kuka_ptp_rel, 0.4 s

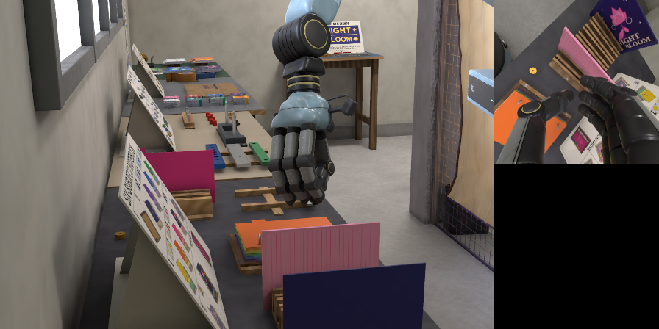R joints -9 45 36 105 -8 25 -15, 574 493 184, -6 39 -92, 56 77 30, 7, tips 0 -16 175, 30 14 178, 0 14 178, -30 14 178. Torso joints 589. Camera 561 1594 526, 11 -96 -26, -99 -10 -2

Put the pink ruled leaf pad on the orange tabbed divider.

PTP_REL {A1 -11.27, A2 1.62, A3 -2.80, A4 -9.27, A5 -11.68, A6 12.13, A7 -9.24}
GRIP(6.4)
